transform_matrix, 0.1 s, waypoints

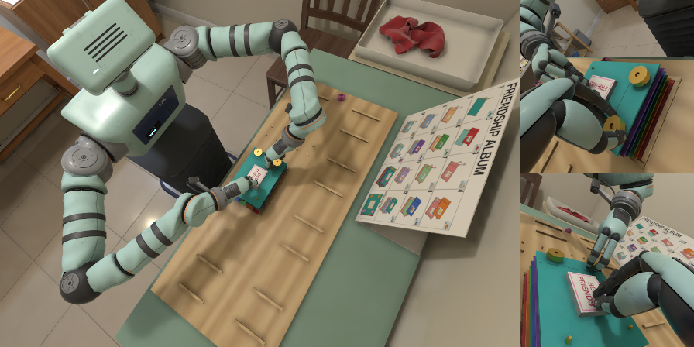R 511 -24 866, 0 48 -88, 62 69 38, 0, tips 12 35 104, 19 42 105, 3 41 104. L 545 79 860, 0 0 -100, 43 90 0, 19, tips 14 -24 104, 17 -55 105, 3 -55 105. Base. Camera 739 -164 1551, -29 24 -93, 84 53 -13
right matrix: -0.784 0.621 0.003 0.511 0.546 0.687 0.479 -0.024 0.296 0.377 -0.878 0.866; gripper: 0.000; thumb: 0.012 0.035 0.104; index: 0.019 0.042 0.105; middle: 0.003 0.041 0.104
left matrix: -0.903 0.430 -0.001 0.545 0.430 0.903 0.004 0.079 0.003 0.003 -1.000 0.860; gripper: 0.019; thumb: 0.014 -0.024 0.104; index: 0.017 -0.055 0.105; middle: 0.003 -0.055 0.105
base: 0.000 0.000 0.000

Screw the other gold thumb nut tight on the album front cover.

right matrix: -0.780 0.626 0.001 0.511 0.551 0.686 0.475 -0.024 0.297 0.371 -0.880 0.863; thumb: 0.012 0.038 0.102; index: 0.018 0.039 0.104; middle: 0.003 0.040 0.105
left matrix: -0.957 0.289 -0.002 0.547 0.289 0.957 0.003 0.077 0.003 0.002 -1.000 0.859; gripper: 0.023; thumb: 0.014 -0.021 0.104; index: 0.017 -0.057 0.105; middle: 0.003 -0.058 0.105
base: 0.000 0.000 0.001
